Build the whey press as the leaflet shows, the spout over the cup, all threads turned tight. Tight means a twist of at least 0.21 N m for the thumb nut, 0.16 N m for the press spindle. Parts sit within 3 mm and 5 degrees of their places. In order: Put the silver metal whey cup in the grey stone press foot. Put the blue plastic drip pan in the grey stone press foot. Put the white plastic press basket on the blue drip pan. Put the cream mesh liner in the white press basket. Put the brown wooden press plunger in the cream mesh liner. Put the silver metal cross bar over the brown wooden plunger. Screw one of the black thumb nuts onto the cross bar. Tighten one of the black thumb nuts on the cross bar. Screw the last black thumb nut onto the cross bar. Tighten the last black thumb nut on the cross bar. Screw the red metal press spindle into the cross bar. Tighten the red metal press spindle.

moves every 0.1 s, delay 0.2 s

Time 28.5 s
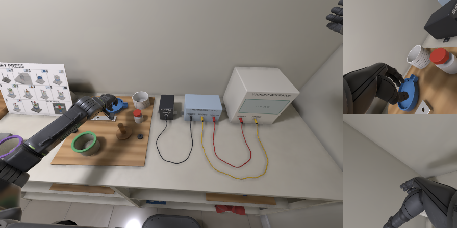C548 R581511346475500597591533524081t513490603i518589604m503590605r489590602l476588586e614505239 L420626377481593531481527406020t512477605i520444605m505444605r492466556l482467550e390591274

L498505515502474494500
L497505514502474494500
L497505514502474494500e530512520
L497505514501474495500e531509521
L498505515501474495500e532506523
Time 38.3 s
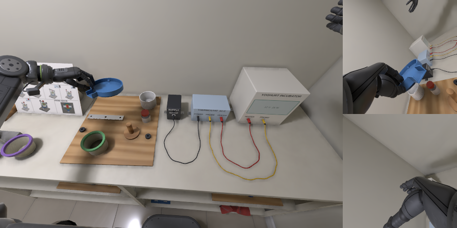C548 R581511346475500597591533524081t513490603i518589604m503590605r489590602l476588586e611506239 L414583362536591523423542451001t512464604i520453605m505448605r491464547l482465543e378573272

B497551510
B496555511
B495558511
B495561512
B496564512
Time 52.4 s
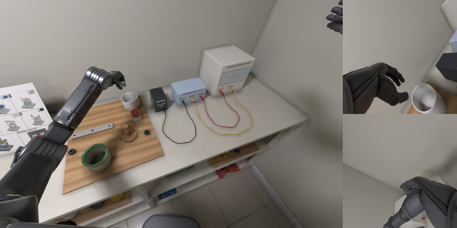C548 R581511346475500597591533524081t513490603i518589604m503590605r489590602l476588586e614505238 L432604395499595531502531405022t513478604i520443605m505443605r492467555l482467550e405590291

hold
hold
hold
L499506499500502500500
L498514499500504500500
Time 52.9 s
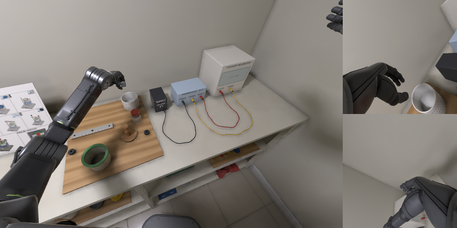C548 R581510346475500597591533524081t513490603i518589604m503590605r489590602l476588586e614505238 L432604395499595531502531405022t513478604i520443605m505443605r492467555l482467550e406590292

L495527499500507500500
L494538499500510500500
L493545500500512500500
L494546500500512500500
L496540499
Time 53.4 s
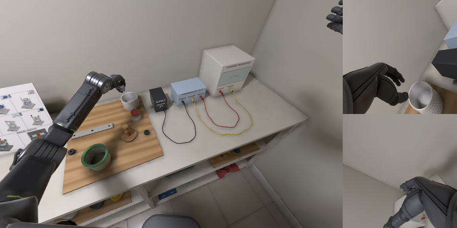C548 R581510346475500597591533524081t513490603i518589604m503590605r489590602l476588586e614505238 L431613395501595530494530405022t513478604i520443605m505443605r492467555l482467550e405592289

L497530498501505500500
L499518498
hold
L500503499500500500500
hold
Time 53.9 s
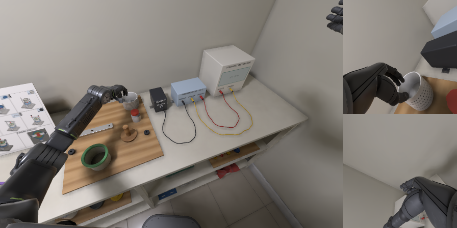C548 R581510346475500597591533524081t513490603i518589604m503590605r489590602l476588586e614505238 L430626395504595530485531406022t513478604i520443605m505443605r492467555l482467550e405594287

hold
hold
L500507499
L500516499
L500524499500500499500
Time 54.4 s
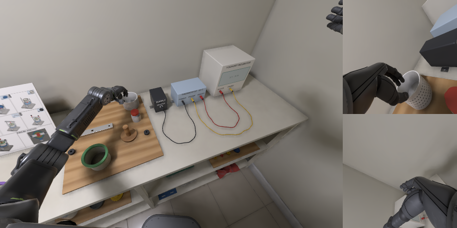C548 R581510346475500597591533524081t513490603i518589604m503590605r489590602l476588586e614505238 L430627395504595530485530406022t513478604i520443605m505443605r492467555l482467550e405594288

L500528499
L500527498
L499522498
L499514498
hold
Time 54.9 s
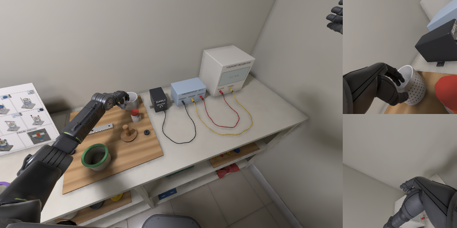C548 R581511346475500597591533524081t513490603i518589604m503590605r489590602l476588586e614505238 L430637395505595530485530406022t513478604i520443605m505443605r492467555l482467550e408597287

L500502499
Lt500497500i500502500m500502500
Lt500495500i500504500m500505500
hold
Lt500496500i499504500m500505500
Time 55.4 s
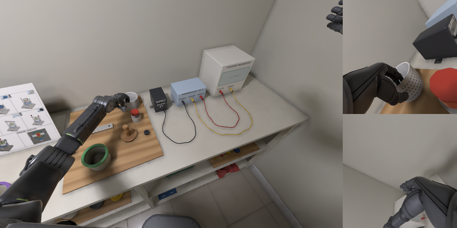C548 R581510346475500597591533524081t513490603i518589604m503590605r489590602l476588586e614505238 L430639395505595530485530406018t513476604i520445605m505445605r492467555l482467550e409598287

Lt500496500i499504500m500505500
Lt500496500i500504500m500505500
Lt500496500i500504500m500505500
Lt500496500i500505500m500505500
Lt500496500i500505500m500505500
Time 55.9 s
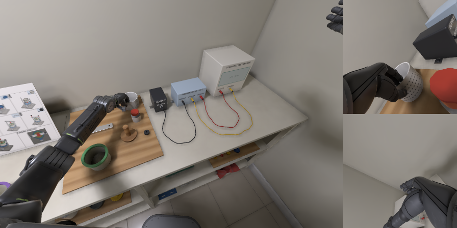C548 R581510346475500597591533524081t513490603i518589604m503590605r489590602l476588586e614505238 L430639395505595530485530406006t513470604i520451605m506453605r492467555l482467550e409597287

Lt500496500i500505500m500503500
Lt500498499i500502500m500501499
Lt500493498i499502499m499503498l500500499
Lt501489496i498504498m499506497r500500498l501500498
Lt501487495i498505497m499507497
L500498499r500500497l501500498
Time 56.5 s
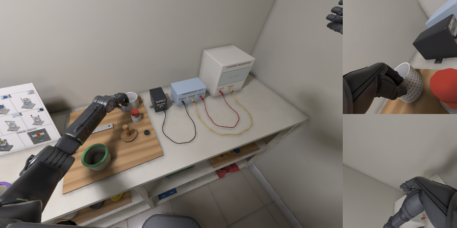C548 R581510346475500597591533524081t513490603i518589604m503590605r489590602l476588586e614505239 L430639395505595530485530406000t513467605i520454606m505455605r492467555l482467549e409597287

L500489499t502487495i499506497m500507496l501500498
L499479497501499500500r500500498
L493471485501497500500t501488496r500500498l500500498
L486469470501494500500
L477472454501491500500r500500498l500500498
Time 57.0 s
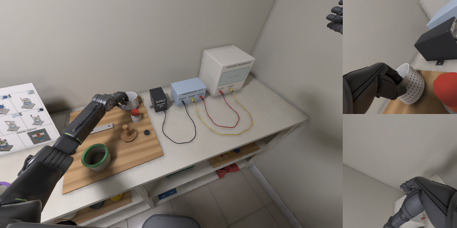C549 R581511346475500597591533524081t513490603i518589604m503590605r489590602l476588586e614505238 L429635394505595531486531406000t513466604i519454605m506455605r492467551l483467546e407597286

L472477442502490500500
L468481434502490500500i499506498r500499498l500499498e456496442
L467483431502490500500e456489439
L466484430501490500500
L467484430501490500500
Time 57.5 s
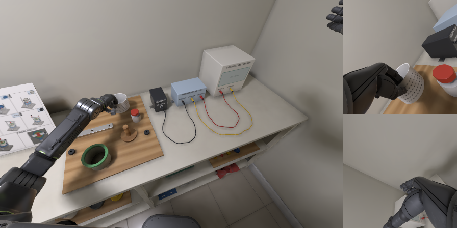C548 R581510346475500597591533524081t513490603i518589604m503590605r489590602l476588586e614506239 L419625374500594533499533406000t513466604i520454605m506455605r492466549l482466544e392597267

L467484430501489500500r500499499l500499499
L468484431501489500500
L469483431501490501500
L469483432501490501500
L469484432501490501500m498508496r500499499
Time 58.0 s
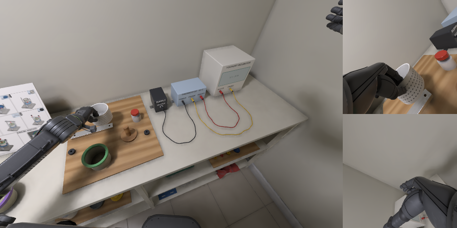C548 R581510346475500597591533524081t513490603i518589604m503590605r489590602l476588586e614506239 L407620349496594535511535407000t513466604i520454605m506455605r492465548l482465543e380589246

L469484435501490501500
L472486444501491501500
L477489456500493501500
L485494472
hold
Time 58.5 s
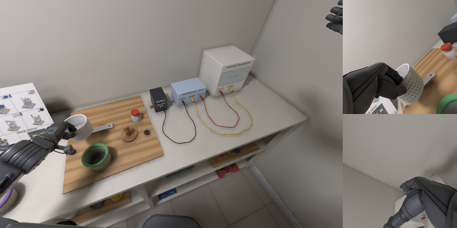C548 R581510346475499597591533524081t513490603i518589604m503590605r489590602l476588586e614505240 L395614324492593536523537410000t513466604i520454605m505456605r492464547l482465543e382584215

L496499494500499501500
hold
hold
hold
B500500501
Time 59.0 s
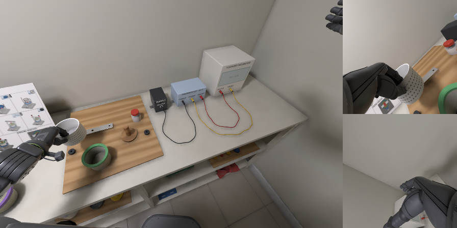C548 R581511346475500597591533524081t513490603i518589604m503590605r489590602l476588586e614505239 L393613320490593536525537410000t513466604i520454605m505456605r492464547l482465543e383584211

B500502507
B501504518
B501507532
B501511544
B501514555
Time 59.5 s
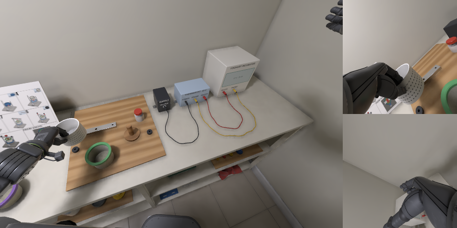C548 R581511346475499597591533524081t513490603i518589604m503590605r489590602l476588586e613505239 L393613320490593536525537410000t513466604i520454605m505455605r492464547l482465543e382584211

L498500499 B502515564
B502517571
B502518575
B502518576
B502518575
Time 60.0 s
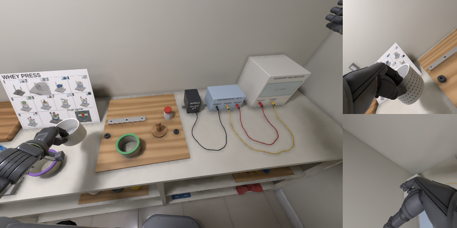C548 R581511346475500597591533524081t513490603i518589604m503590605r489590602l476588586e614505239 L393613320490593536525537410000t513466604i520454605m505455605r492464547l482465543e383584211

B501518572
B501516566
B501514558
B502511548
B501508536
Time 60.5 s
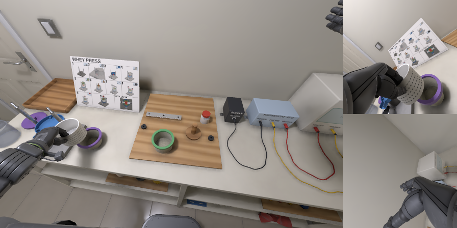C548 R581510346475500597592533524081t513490603i518589604m503590605r489590602l476588586e614505239 L393614320490593536525537410000t513466604i520454605m505456605r492464547l482465543e384584210

B501505522
B500502509
hold
hold
hold
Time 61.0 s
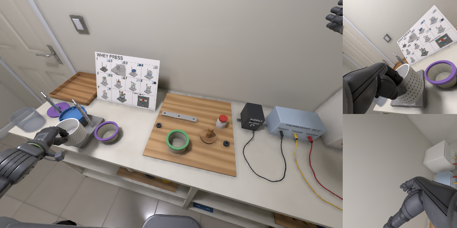C548 R581510346475500597592533524081t513490603i518589604m503590605r489590602l476588586e614505239 L393613320490593536525537410000t513466604i520454605m505456605r492464547l482465543e384584211

hold
hold
hold
Lt500488496
hold
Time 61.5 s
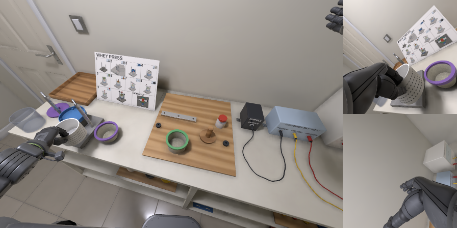C548 R581510346475500597591533524081t513490603i518589604m503590605r489590602l476588586e614505239 L393613320490593536525537410000t513466604i520454605m505456605r492464547l482465543e383584211

hold
hold
L498498490e507504489
L495497479e517508476
L490495463e531510458
L485493449e543509446
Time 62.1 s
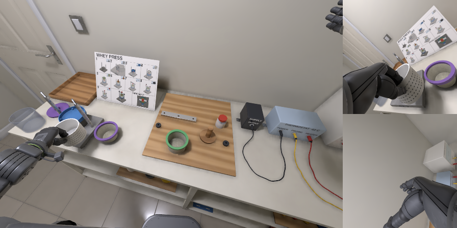C548 R581510346475500597591533524081t513490603i518589604m503590605r489590602l476588586e614505239 L393613318490593536525537410000t512467605i520454605m505455605r492464547l482465543e385584208

L477491444e547503443
L468490448e542499452
L459490476e521508484
L453491507e500520517
L454492535500500501500e478521543
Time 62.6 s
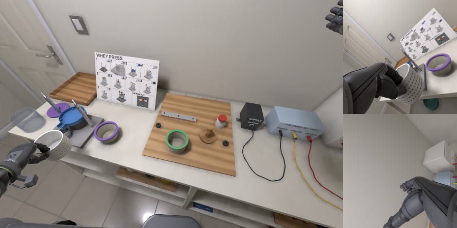C548 R581510346475499597591533524081t513490603i518589604m503590605r489590602l476588586e613505240 L383610301490593536524537410000t512467605i520454605m505455605r492464547l482465543e400587191

L457493552
L464494560
L471494565
L482495567
L492495569
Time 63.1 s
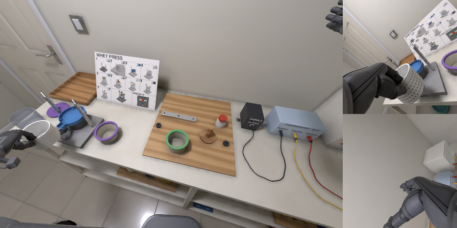C548 R581510346475500597591533524081t513490603i518589604m503590605r489590602l476588586e614505239 L367608318491593535524537410000t512467605i520454605m505455605r492464547l482465543e388591209

L504496570
L511497570
L516501565
L515506557
L511512539
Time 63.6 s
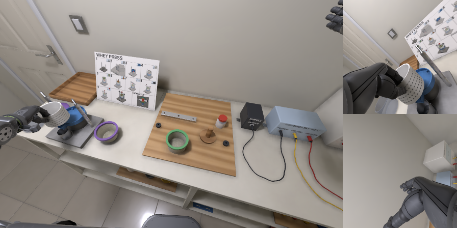C548 R581510346475500597591533524081t513490603i518589604m503590605r489590602l476588586e614505239 L368608346490593535524536410000t512466605i520454605m505455605r492464547l482465543e378586235

L506517521
L504514508
L502509501
hold
hold
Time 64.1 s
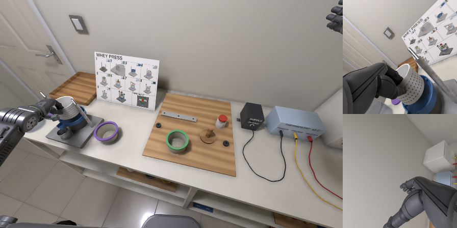C548 R581510346475500597591533524081t513490603i518589604m503590605r489590602l476588586e614505239 L370613356490593535524537410000t512467605i520454605m505455605r492464547l482465543e379587244

hold
hold
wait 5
L501503498
L501507497501500501500e501502498
L501510497
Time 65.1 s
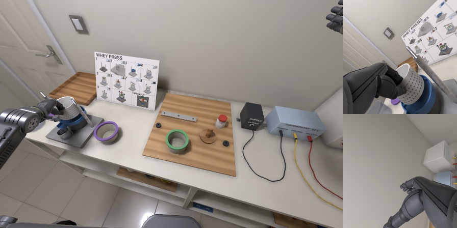C548 R581510346475500597591533524081t513490603i518589604m503590605r489590602l476588586e614505239 L370614356490593536524537410000t512467605i520454605m505455605r492464547l482465543e379587244

L501511498
L501510499
L501510499
L501509499
L501508499
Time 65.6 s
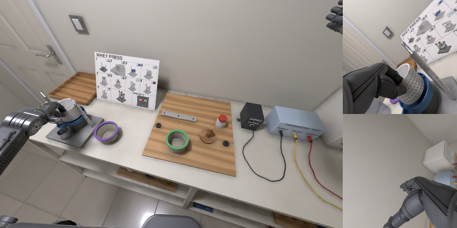C548 R581510346475500597591533524081t513490603i518589604m503590605r489590602l476588586e614505239 L370618355489593536524538411000t512467605i520454605m505455605r492464547l482465543e380589244

L501506499
hold
hold
hold
hold
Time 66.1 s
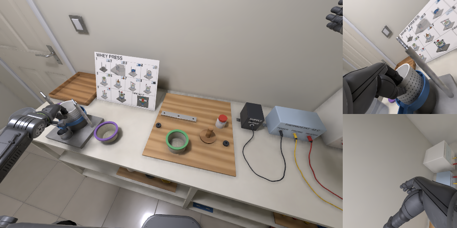C548 R581510346475500597591533524081t513490603i518589604m503590605r489590602l476588586e614505239 L370621356489593536524538411000t512467605i520454605m505455605r492464547l482465543e381590243

hold
hold
L500500499
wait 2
Lt500494498i500503499m500504498
Lt500501500i500501500m500501500
Li500499500m500499500
Lt500502500i500498500m500498500
Lt500502500i500498500m500498500
Lt500503500i500497500m500497500
Lt500508500i500492500m500491500r500500502l500501503
Lt500509500i500492500m500491500r500501503
Lt500507500r500502506l500502505
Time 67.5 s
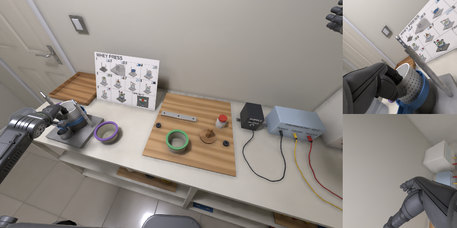C548 R581510346475500597591533524081t513490603i518589604m503590605r489590602l476588586e614505239 L370621356489593536524538411009t512471605i520449605m505450606r492464547l482465543e381590244

hold
Ll500500503
Lm500500499r500500502l501500501
Lr500500502l501500501
Ll500500501
L500494499r500500502l500500501
L500485499l500500501
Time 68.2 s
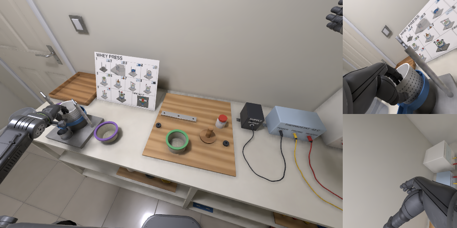C548 R581510346475500597591533524081t513490603i518589604m503590605r489590602l476588586e614505239 L370621356489592536524538411022t512478605i520443606m505444605r492466554l482467549e381590244

L500472499t500503500i500497500m500497500
L501457499
L504445498m500497500
L509437497
L521439494499504500500
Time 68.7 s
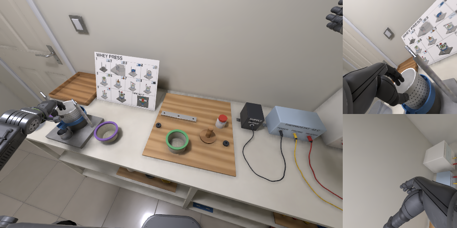C548 R581510346475500597591533524081t513490603i518589604m503590605r489590602l476588586e614505239 L370610355489592536524538411027t512481605i520441606m505441605r492466556l482467550e378585244

L538449490498509501500
L553461487497514502500
L563472484497517503500
L568478483497518502500
L570482482497519502500e494482504
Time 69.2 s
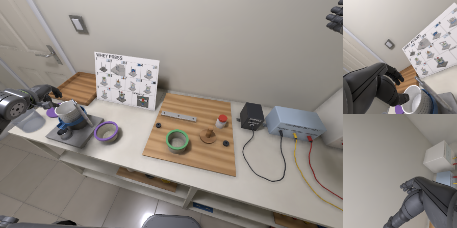C548 R581510346475500597591533524081t513490603i518589604m503590605r489590602l476588586e614505239 L385591352491593535513536408028t512481605i520440606m505440605r492466556l482467550e374577244

L571483482497519502500
L571484482497519502500
L571486482497518502500
L570490482497518501500e495463520
L568496482497518501500e501488524
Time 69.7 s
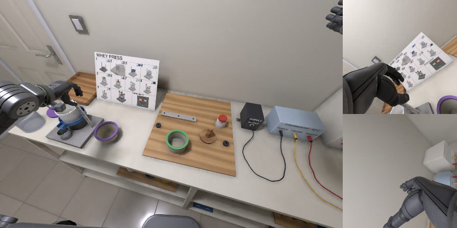C548 R581510346475500597591533524081t513490603i518589604m503590605r489590602l476588586e614505239 L412584346496594533489533406028t512481605i520440606m505440605r492466556l482467550e372568248

L568503482497519501500
L569511482497520502500
L569520483497520502500
L567527484497520502500
L565533485497519502500
